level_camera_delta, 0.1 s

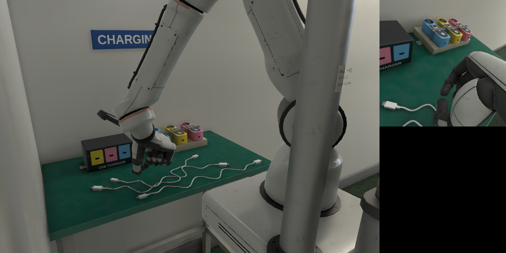R -153 415 793, -24 96 14, 46 -1 89, 0, tips 25 52 154, 26 81 156, 9 63 98, -14 58 86, -31 56 79. Base. Camera 460, 0 31 95, 100 1 0

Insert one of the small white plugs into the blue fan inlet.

R461491501495489490505t500496501i500504501m500499507r500500503l500500501 B500500500
